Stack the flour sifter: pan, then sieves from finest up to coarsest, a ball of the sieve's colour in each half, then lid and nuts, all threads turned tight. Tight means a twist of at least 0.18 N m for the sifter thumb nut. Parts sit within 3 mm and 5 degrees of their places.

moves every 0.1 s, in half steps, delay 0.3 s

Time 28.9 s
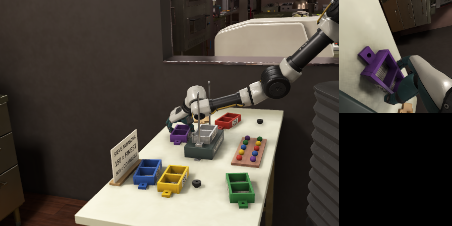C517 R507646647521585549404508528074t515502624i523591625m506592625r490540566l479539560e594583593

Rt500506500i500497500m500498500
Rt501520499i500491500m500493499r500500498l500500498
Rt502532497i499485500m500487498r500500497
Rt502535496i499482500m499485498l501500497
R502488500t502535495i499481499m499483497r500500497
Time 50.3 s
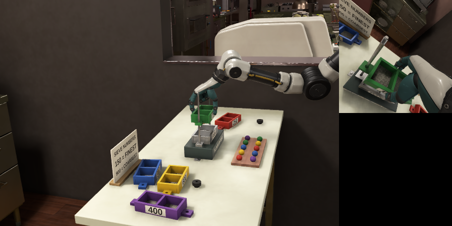C517 R529617608500600499406500533066t514506624i524587625m506587625r490543556l478542551e630586590

R502506498t504535494i498481498
hold
hold
hold
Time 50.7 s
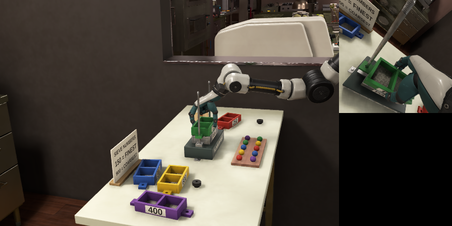C517 R529626608499600499406500533066t514506624i524587625m506587625r490543556l478542551e631587589

hold
R502494500
hold
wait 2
Rt501522499i499488500m500490499
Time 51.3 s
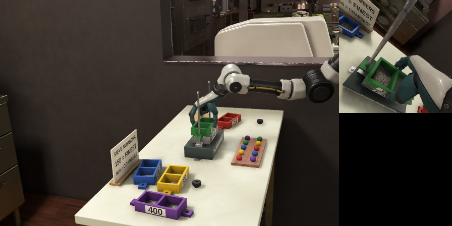C517 R529626608499600499406500533067t516506624i524587625m506587625r490543556l478542551e631587589

Rt500504500i500498500m500498500
Rt500498500i500502500m500502500
Rt500497500i500504500m500504500
Rt500492500i500508500m500508500r500499501l500499501
Rt500488499i500512500m500512500r500499502
Rt500492500i500507500m500507500r500498506l501498505
Rt500498500r500499504l501499504
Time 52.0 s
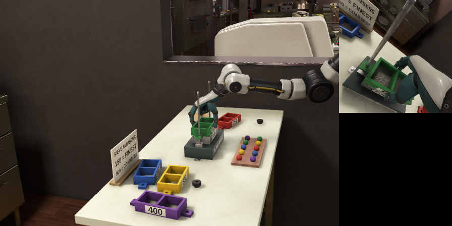C517 R529626608499600499406500533076t515501624i524592625m506592626r490543556l478542551e631587589

R502490500r500497504l500500504
R502474498t500502500r500499505l500499504
R507456496500502500500l500499504
R521444491500508500500l501499503
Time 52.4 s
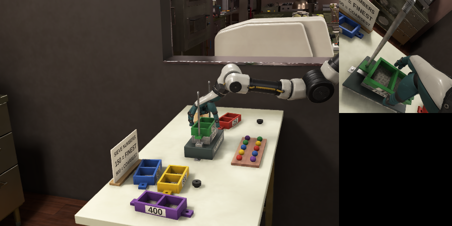C517 R529625608499600499406500533090t515494624i524599625m506599626r490541561l478540555e631587589

R543444489500514500500
R567452487500522500500r500500501
R585472496500528500500
R600498507500534498500
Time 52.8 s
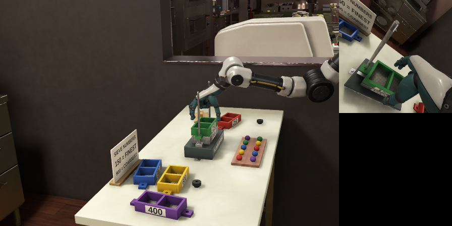C517 R533616607499600499407500538089t515495624i524599625m506599626r490540565l479539559e633588590

R606520516502538498500
R605536520502542498500
R603546522500542498500
R601554523500542498500
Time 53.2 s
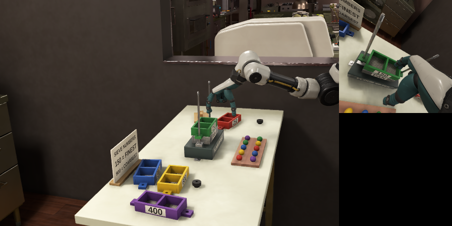C517 R551615608499600500418499557089t515495624i524599625m506599626r490540566l479539560e648593595

R601556523500540500500
R598556519502536500500
R589552515502528498500
R568544510500520498500
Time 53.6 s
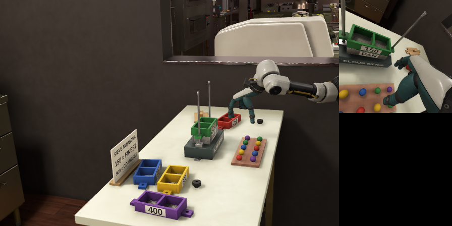C517 R571625613499600500438500578089t515495624i524599625m506599626r490540566l479539560e666596599

R540532506500512498500
R516514500
R503502497
hold
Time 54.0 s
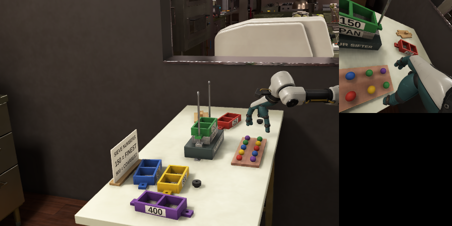C517 R586635616500600500451500587089t515495624i524599625m506599626r490540566l479539560e678595601

hold
hold
hold
R498500498
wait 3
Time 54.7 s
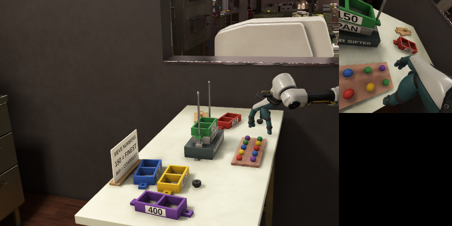C517 R586635616500600500451500587089t515495624i524599625m506599626r490540566l479539560e679595600

hold
Rt500499500i498502500m499488498
Rt500497500i495504500m498467488
Rt500494500i493506499m499451467
Rt500494499i494504498m501459453
Ri496502499
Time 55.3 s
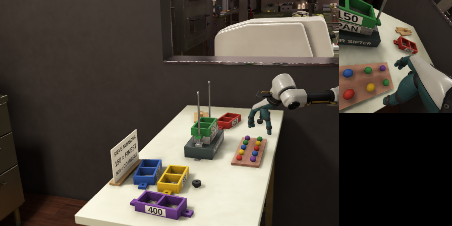C517 R586636616500600500451500587087t515494624i523600625m506592624r490540566l479539560e679595600

Rm501494481
Rm500499494
Rm500500498
R499502496t500509501i500490501
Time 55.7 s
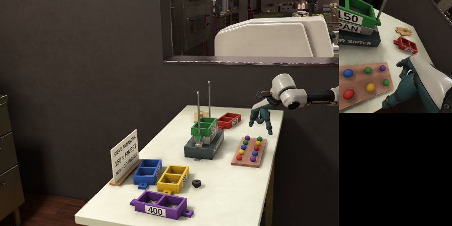C517 R586636616500600500451500587071t515488623i516603625m506544578r490540566l479539560e679595600

R499510496t500512501i500489501
R499518496t500515501i500487501
R499522496t500513500i500487500
R497524497t500513500i500487500
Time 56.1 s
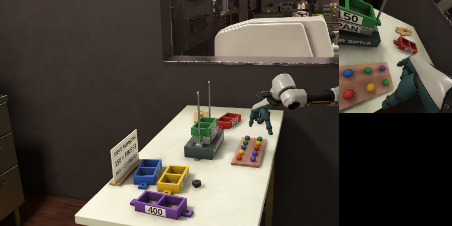C517 R586637616500600500451500587060t515495624i515596625m506544574r490540566l479539560e679596599

R500524498t500513500i500488500
R500522498500500502500t500512500i500488500
R500520498t500510500i500493500
R500518498t500507500i500495500
